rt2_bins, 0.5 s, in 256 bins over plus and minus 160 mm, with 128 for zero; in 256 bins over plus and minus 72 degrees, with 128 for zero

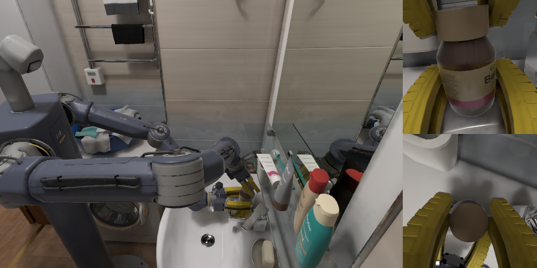R 765 -219 1001, 52 -5 -85, -11 -99 -1, 46. L 759 -220 925, 95 -31 0, -31 -95 0, 60. Camera 378 -762 1642, 26 82 -52, 95 -30 -1

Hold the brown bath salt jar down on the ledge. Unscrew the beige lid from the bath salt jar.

0 128 130 128 128 128 150 124 128 128 128 128 128 128 153
